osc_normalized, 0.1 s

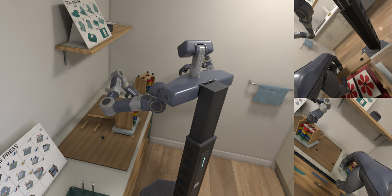R 401 -380 355, 18 19 -97, 68 68 26, 36, tips 15 21 124, 24 72 125, 7 72 125, -10 40 66, -21 39 60. L 433 124 229, 6 -11 -99, 76 64 -3, 11, tips 17 -29 107, 18 -64 108, 6 -45 63, -10 -43 55, -22 -42 50. Base. Camera -642 948 1024, 65 -59 -48, -63 -77 9

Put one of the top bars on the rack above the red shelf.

[0.000, 0.000, 0.000, 0.000, 0.000, 0.000, 0.24, 0.000, 0.000, 0.000, 0.000, 0.000, 0.000, 0.000, 0.000, 0.000, 0.000, 0.000, 0.000, 0.000, 0.000, 0.000, -0.004, 0.007, -0.028, 0.010, 0.019, 0.014, 1.00, 0.000, 0.000, 0.000, 0.000, 0.000, 0.000, 0.000, 0.000, 0.000, 0.000, 0.000, 0.000, 0.000, 0.000, 0.000, 0.000, 0.000, 0.000]
